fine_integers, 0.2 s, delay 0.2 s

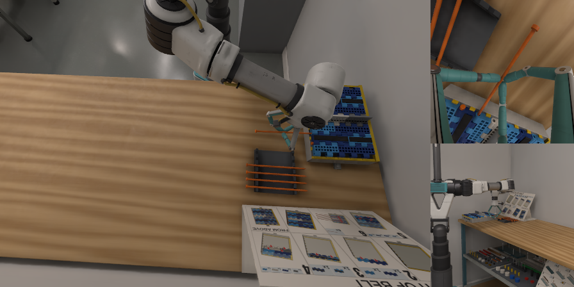R 559 -449 19, -2 -1 -100, -51 86 0, 6, tips 0 -10 167, 8 5 167, -7 5 167. Base. Camera 511 -807 682, -19 28 -94, 84 55 0
55906,-44885,1944,8311,-30111,17,565,0,-1018,16698,754,498,16674,-704,468,16676,0,0,0

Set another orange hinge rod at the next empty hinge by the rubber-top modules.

59389,-42816,1893,8324,-30121,36,180,0,-698,16559,726,369,16572,-638,263,16586,2,-8,1
